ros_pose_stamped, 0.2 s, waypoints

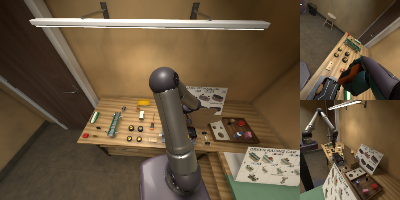R 389 -61 263, 1 1 -100, 29 96 2, 36, tips 17 21 124, 21 72 125, 4 71 125, -13 69 121, -28 67 109. Base. Camera 22 142 925, 67 -10 -73, -15 -99 0
pose: {position: {x: 0.3887, y: -0.0605, z: 0.2626}, orientation: {x: 0.148, y: 0.989, z: 0.008, w: 0.006}}
gripper: {position: 0.0358}
thumb: {thumb_x: 0.0172, thumb_y: 0.0208, thumb_z: 0.1239}
index: {index_x: 0.0214, index_y: 0.0719, index_z: 0.1253}
middle: {middle_x: 0.0039, middle_y: 0.0713, middle_z: 0.1253}
ring: {ring_x: -0.0126, ring_y: 0.0693, ring_z: 0.1214}
little: {little_x: -0.0281, little_y: 0.0674, little_z: 0.1092}
base: {forward: 0.0000, left: 0.0000, turn_left: 0.000}

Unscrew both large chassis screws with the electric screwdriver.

pose: {position: {x: 0.3886, y: -0.0611, z: 0.2749}, orientation: {x: 0.128, y: 0.992, z: 0.008, w: 0.005}}
gripper: {position: 0.0212}
thumb: {thumb_x: 0.0184, thumb_y: 0.0544, thumb_z: 0.1122}
index: {index_x: 0.0207, index_y: 0.0530, index_z: 0.1202}
middle: {middle_x: 0.0036, middle_y: 0.0604, middle_z: 0.1217}
ring: {ring_x: -0.0118, ring_y: 0.0652, ring_z: 0.1204}
little: {little_x: -0.0280, little_y: 0.0673, little_z: 0.1092}
base: {forward: -0.0005, left: 0.0002, turn_left: 0.000}
